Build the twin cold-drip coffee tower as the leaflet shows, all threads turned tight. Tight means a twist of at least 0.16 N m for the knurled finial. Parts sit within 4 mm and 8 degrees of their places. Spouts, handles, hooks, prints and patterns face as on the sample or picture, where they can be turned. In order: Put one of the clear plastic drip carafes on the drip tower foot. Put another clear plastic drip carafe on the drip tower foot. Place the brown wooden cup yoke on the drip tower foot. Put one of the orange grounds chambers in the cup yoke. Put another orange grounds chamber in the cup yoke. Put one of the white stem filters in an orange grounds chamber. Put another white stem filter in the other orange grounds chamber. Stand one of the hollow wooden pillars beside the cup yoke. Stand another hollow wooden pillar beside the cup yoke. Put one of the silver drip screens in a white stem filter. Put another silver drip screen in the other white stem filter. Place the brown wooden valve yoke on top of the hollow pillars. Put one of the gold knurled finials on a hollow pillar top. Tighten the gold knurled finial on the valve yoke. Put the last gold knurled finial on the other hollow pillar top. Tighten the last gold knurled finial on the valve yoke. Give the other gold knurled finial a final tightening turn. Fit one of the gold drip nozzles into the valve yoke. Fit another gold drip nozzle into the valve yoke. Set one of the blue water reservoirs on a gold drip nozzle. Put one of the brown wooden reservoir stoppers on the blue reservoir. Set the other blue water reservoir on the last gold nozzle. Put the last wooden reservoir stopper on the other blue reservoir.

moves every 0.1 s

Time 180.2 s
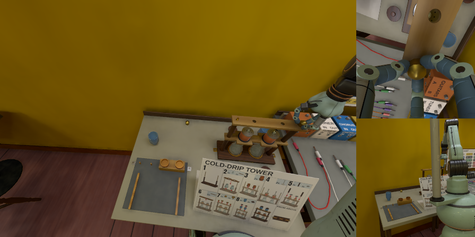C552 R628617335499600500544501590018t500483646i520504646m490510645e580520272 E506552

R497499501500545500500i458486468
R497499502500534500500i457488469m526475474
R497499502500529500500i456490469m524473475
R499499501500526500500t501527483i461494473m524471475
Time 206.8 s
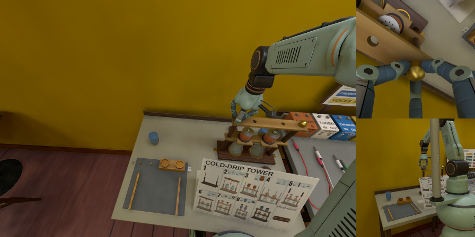C552 R565616342499600500401499513018t500483645i514509646m485509646e558513266 E506552

R500499500500555500500
R500499500500555500500
R500499500500555500500
R500499500500555500500
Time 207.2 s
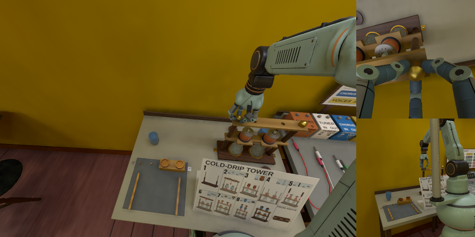C552 R565616342500600500444500583018t500483645i514509646m485509646e558513266 E506552

R500500500500554500500
R500500500500554500500
R500499500500556500500
R500499500500556500500
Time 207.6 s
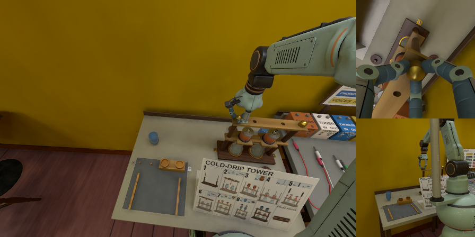C552 R565616342500600499523501597018t500483645i514509646m485509645e558513266 E506552

R500500500500555500500
R500500500500555500500i465478469m535481471
R500499500500555500500
R500499500500555500500
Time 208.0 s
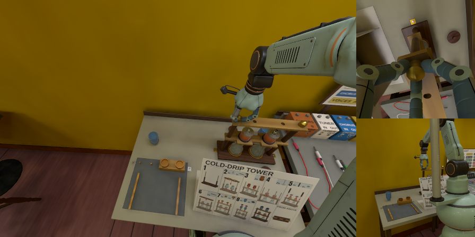C552 R565616342500600499588501548018t500483645i514509646m485510645e558513266 E506552

R500500500501555500500
R500500500501554500500
R500499500500555500500
R500500500500555500500
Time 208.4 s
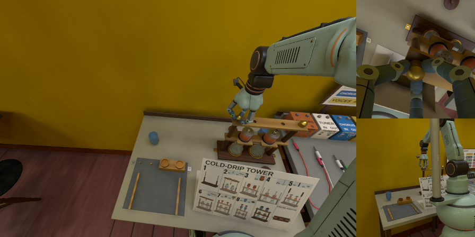C552 R565617342500600499595500468018t500483645i514509646m485510645e558513266 E506552

R500500500500555500500
R500499500500555500500
R500500500500554500500
R500500500500554500500
